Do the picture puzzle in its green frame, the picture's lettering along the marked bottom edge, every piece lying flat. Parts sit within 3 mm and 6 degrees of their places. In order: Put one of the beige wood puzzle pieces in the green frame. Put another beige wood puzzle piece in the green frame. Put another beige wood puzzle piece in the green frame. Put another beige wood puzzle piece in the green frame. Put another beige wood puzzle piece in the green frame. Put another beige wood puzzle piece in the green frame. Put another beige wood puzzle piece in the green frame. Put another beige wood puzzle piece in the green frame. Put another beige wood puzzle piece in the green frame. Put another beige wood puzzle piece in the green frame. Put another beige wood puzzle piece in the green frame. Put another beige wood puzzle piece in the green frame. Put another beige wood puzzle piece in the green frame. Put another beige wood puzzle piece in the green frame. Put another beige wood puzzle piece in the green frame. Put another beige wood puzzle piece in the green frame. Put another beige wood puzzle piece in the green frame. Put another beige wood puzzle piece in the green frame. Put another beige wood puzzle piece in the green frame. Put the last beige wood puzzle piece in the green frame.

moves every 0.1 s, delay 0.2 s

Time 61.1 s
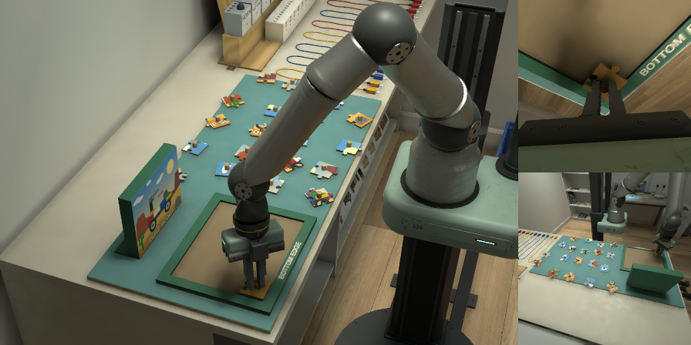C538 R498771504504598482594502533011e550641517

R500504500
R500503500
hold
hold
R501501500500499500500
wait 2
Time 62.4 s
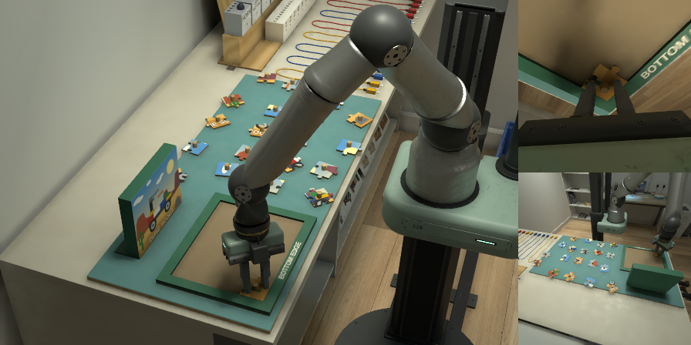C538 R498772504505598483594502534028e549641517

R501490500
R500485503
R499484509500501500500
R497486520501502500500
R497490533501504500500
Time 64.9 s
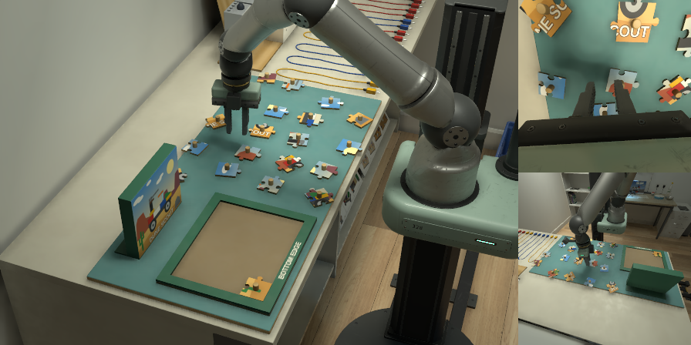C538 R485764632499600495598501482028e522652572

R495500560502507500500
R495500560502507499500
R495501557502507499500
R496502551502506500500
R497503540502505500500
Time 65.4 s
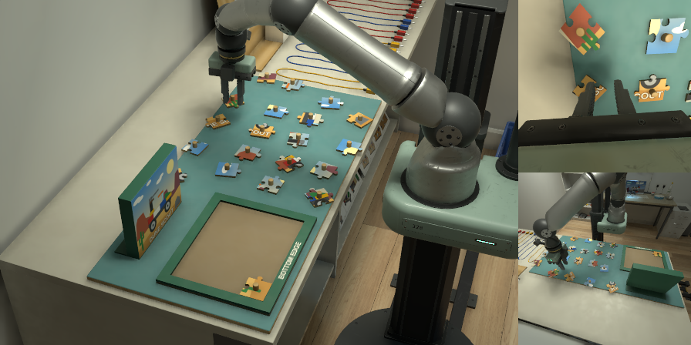C538 R482764665500600498595499468028e518667592

R497505526
R498508514501501500500
R500511506
R500510501
hold
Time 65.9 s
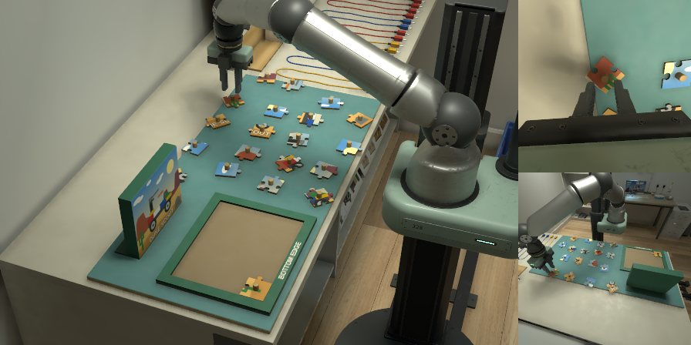C538 R481767679501600500593500464028e518677603

hold
hold
R501506501
R502511501
R501511501
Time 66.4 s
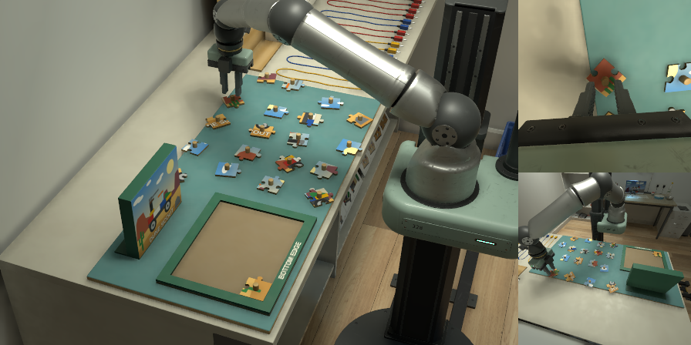C538 R481770679500600500593500464028e517678603

R501508501
R500505500
R500502500
hold
hold
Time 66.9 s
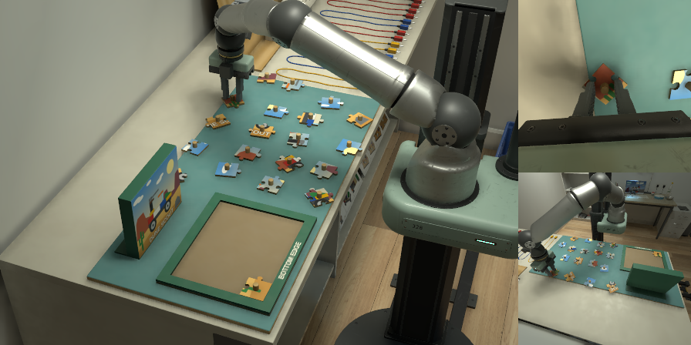C538 R481773679500600500593500464028e517680604

R500500500500500500472
hold
hold
hold
R500496500
R500489500
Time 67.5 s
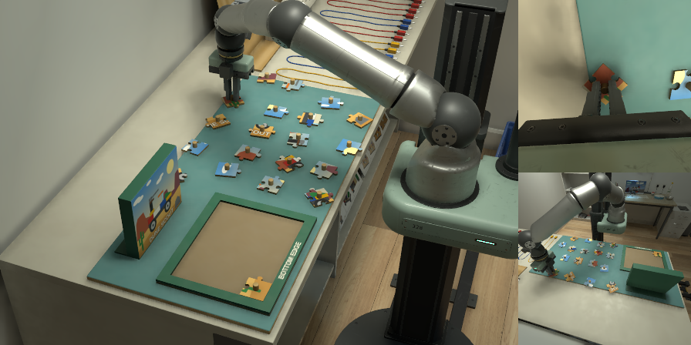C538 R481773679500600500593500464011e517680604

R500483496e500491493
R501480489500499500500e500485487
R500481478500497500500e500478479
R501487464500495500500e499474470
R500493451500493500500e499472462
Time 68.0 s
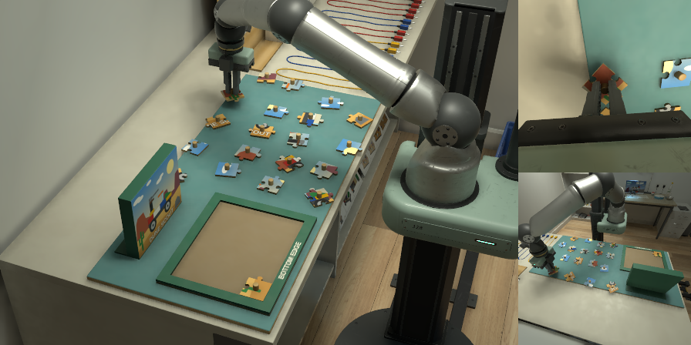C538 R482765674500600500594500466011e517672598

R501497442499492500500
R501499437499491499500
R501500437500491499500
R501500437500492500500
R501500437500492500500
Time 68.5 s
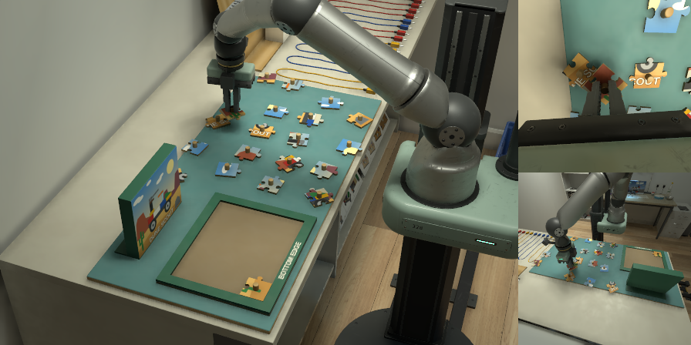C538 R482763642500600500598500481011e520657575

R501500436500491499500
R501500436499491499500
R501500437499491500500
R501500438500491500500
R501500437500492500500
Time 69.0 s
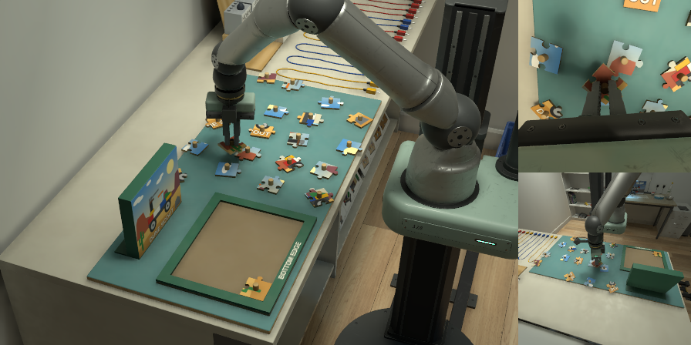C538 R483763607500600500600500498011e528645554

R501500437500492500500
R501500437500491499500
R501500437499491499500
R501500437499491500500
R502500437500491500500
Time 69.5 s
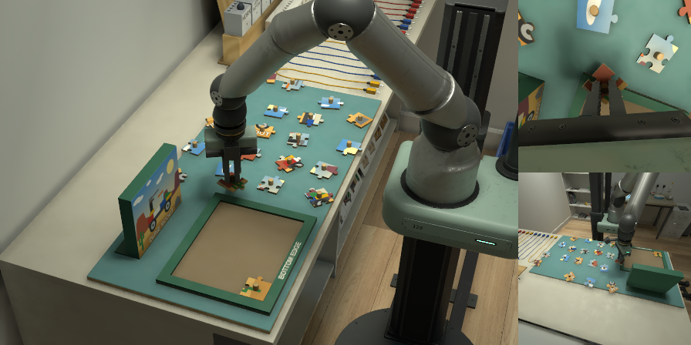C538 R484763571500600500599500514011e538640536

R501500437500491500500
R500500437500492500500e516502470
R501500437499492500500e515504471
R501500436499491500500
R501501441500492500500
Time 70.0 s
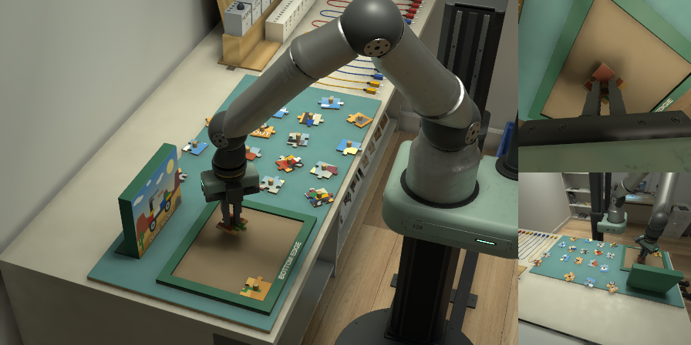C538 R485763536500600500595500531011e547640520

R501502448500493500500
R501505459499494500500
R500509473499496500500
R500512486500498500500
R500513494
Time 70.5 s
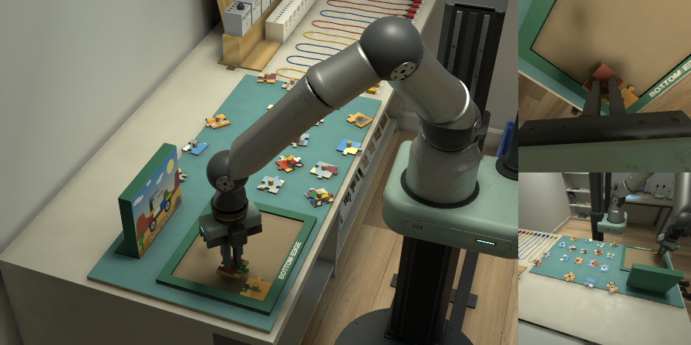C538 R486765510500600500591500542011e552644510

R500510499
R500504501
hold
hold
hold
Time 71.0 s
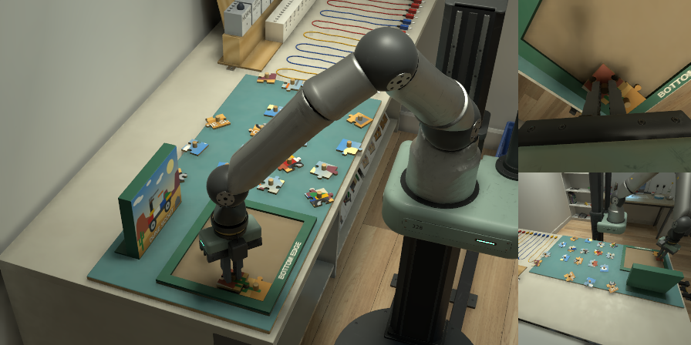C538 R486769509500600500590500543011e550647508

R500501500
R499502500
R499503500
R500504500
R500505500
R500505500
R500503500
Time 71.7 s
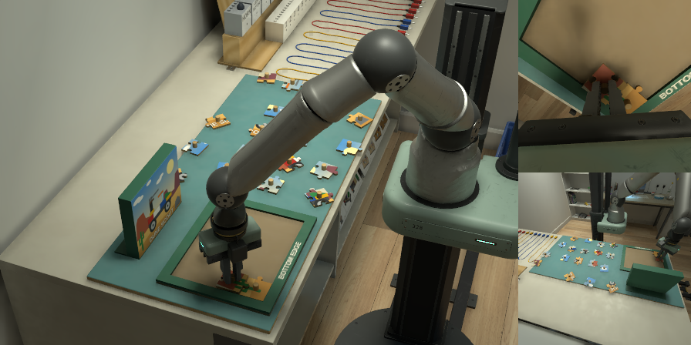C538 R486771509500600500590500543011e549648508

hold
hold
R500501500500500500517
hold
hold
hold
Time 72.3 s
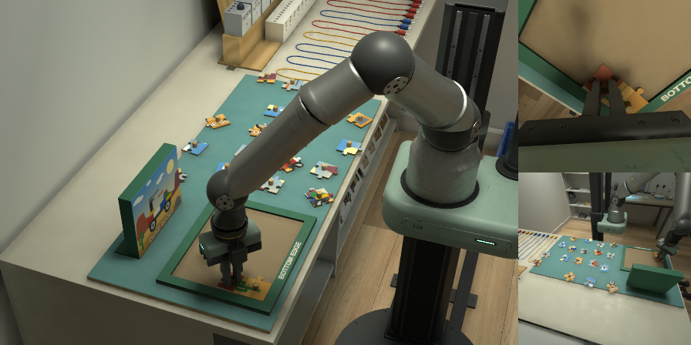C538 R486772509500600500590500543028e548648508

R500496500
R500489500
R501484504
R501484510500502500500
R501487522500506500500
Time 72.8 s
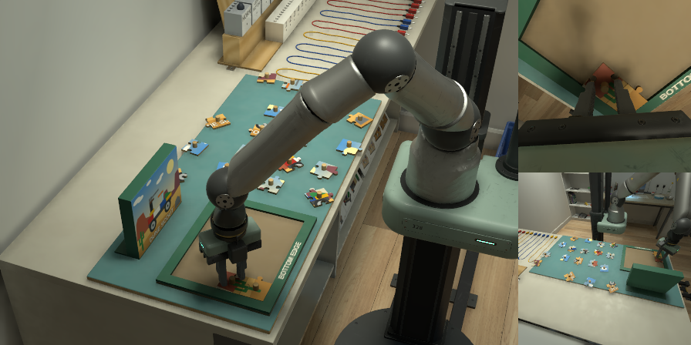C538 R486769509500600500590500543028e550646509

R502491535500510500500
R503495548500513500500
R504498557500515500500
R504499561500516500500
R504500562500516500500
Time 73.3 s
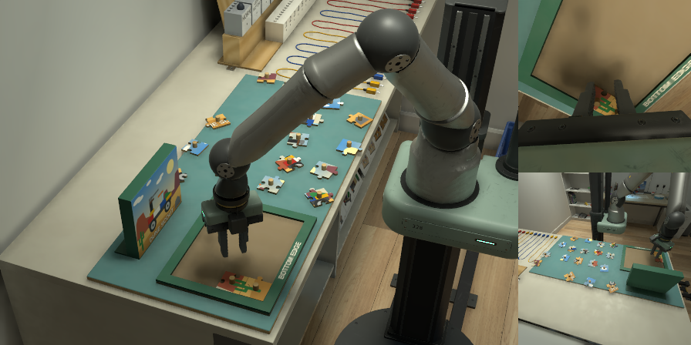C538 R487764528500600500596500527028e549640518

R504500562500516500500
R504500562501517500500
R504500561501517500500
R504500561500516500500
R504500562500516500500
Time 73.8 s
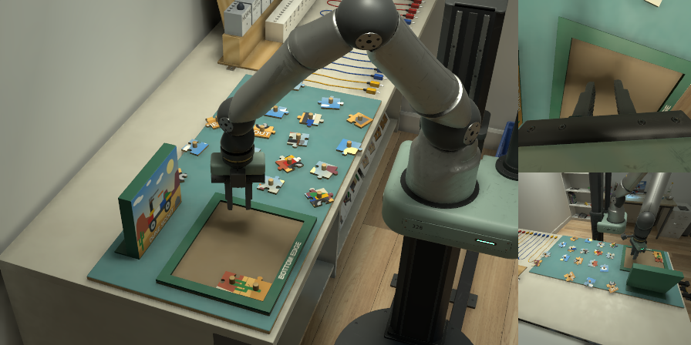C538 R489764562500600500600500495028e541639531

R504500562500517500500
R504500561500516500500
R504500562501516500500
R504501558501516500500
R503501551500514500500
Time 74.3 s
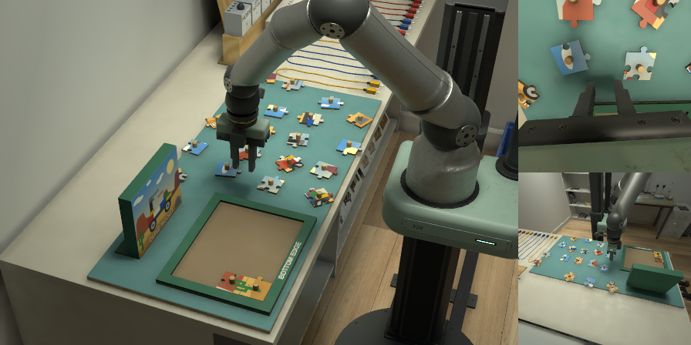C538 R491764597500600500593500464028e531643547

R503503541500510500500
R502505526500507500500
R500508513
R500511505501501500500
R500510501
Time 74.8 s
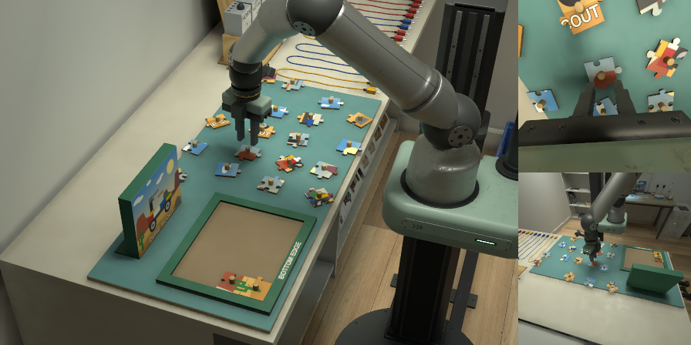C538 R492765619500600499584500445028e524649558

hold
hold
hold
R500506499
R500511500
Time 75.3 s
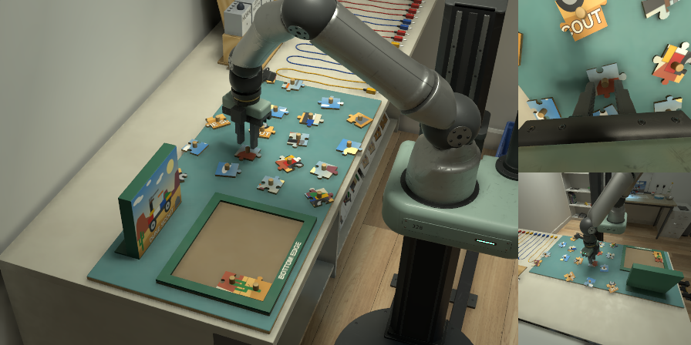C538 R492769620500600500583500445028e523651559

R501511500
R500508500
R500505500
hold
hold
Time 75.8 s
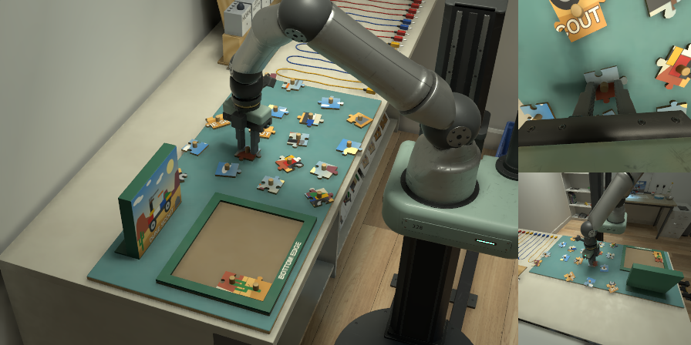C538 R492773620500600500584500445028e521653560

hold
R500500500500500500472
hold
hold
hold
R500499500
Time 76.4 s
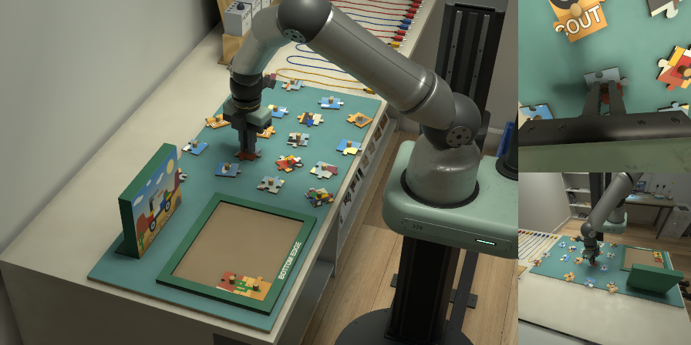C538 R492773620500600500584500445011e521653560

R500493500
R500485499
R499481493500497500500
R497480486500494500500
R495485473500488500500
R493491460500482500500
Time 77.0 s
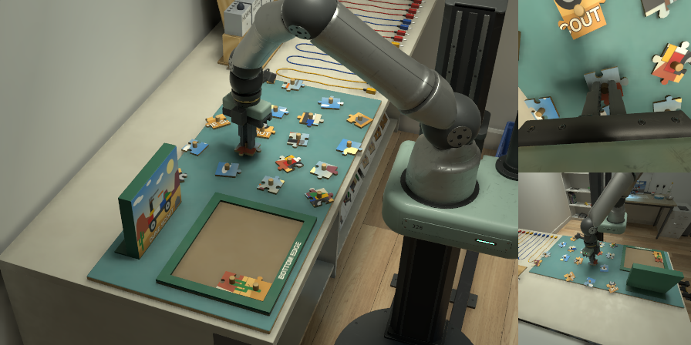C538 R492767618500600500585500448011e525648556

R491495449500478499500
R489498443500476499500e514492472
R489500441499475500500e514493473
R489500441499474500500
R490501441500474500500
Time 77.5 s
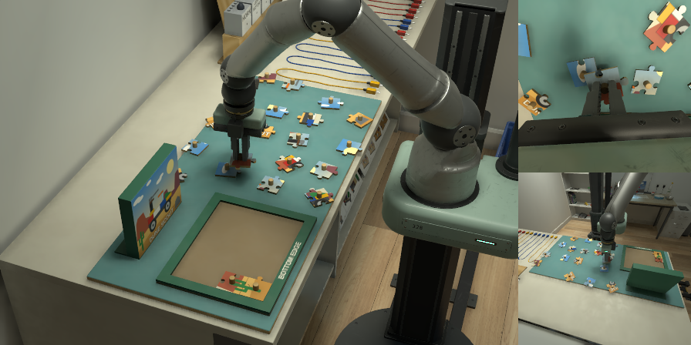C538 R487763592500600500599500484011e534642542

R490501440500474500500
R490500441500474500500
R489500442499474500500
R489500441499474500500
R489500441500475500500
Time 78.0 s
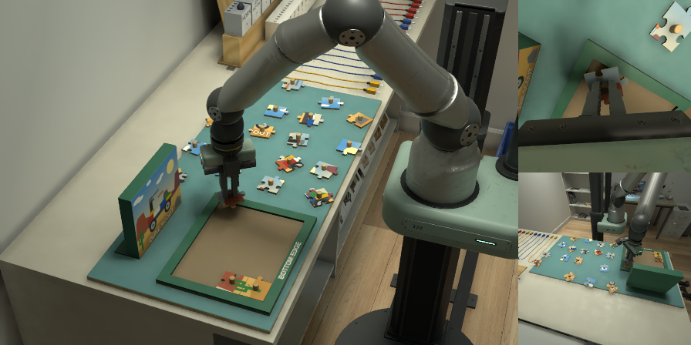C538 R482763558500600500594500534011e540641530

R489500441500475500500
R490500442500475500500
R491501447499477501500
R492503455499480501500
R494507469500486500500
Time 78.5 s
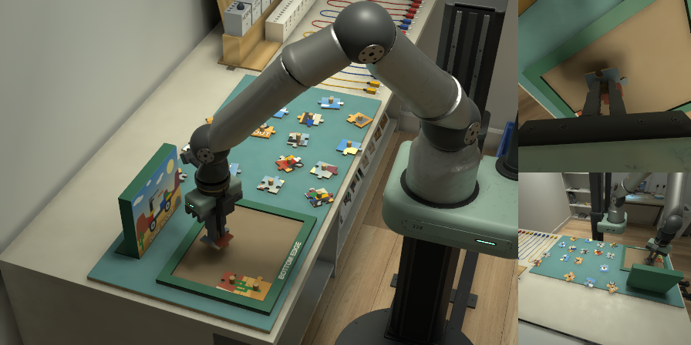C538 R477763525500600500566500575011e543644520

R496511481500492500500
R499513491499496500500
R500512499
R500508501
hold
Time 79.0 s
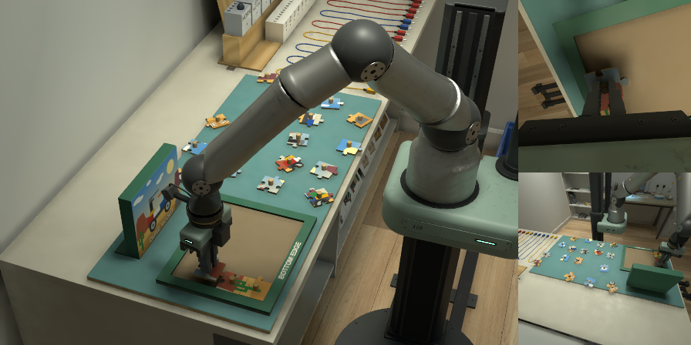C538 R475768513500600500551500586011e540648517

hold
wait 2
R500500499
R499501499
R499502500
R500503500
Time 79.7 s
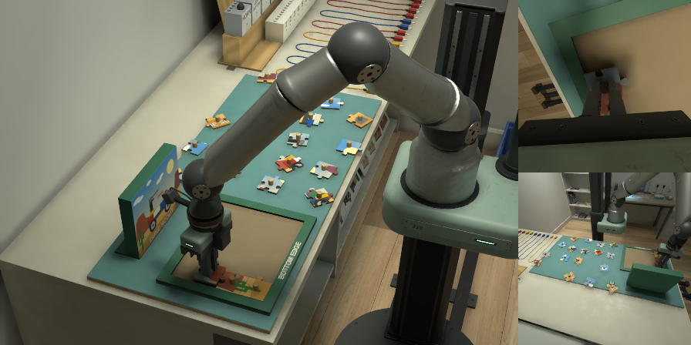C538 R474770513500600499551501586011e540649516

R501504500
R500504500
R500504500
R500503500
hold
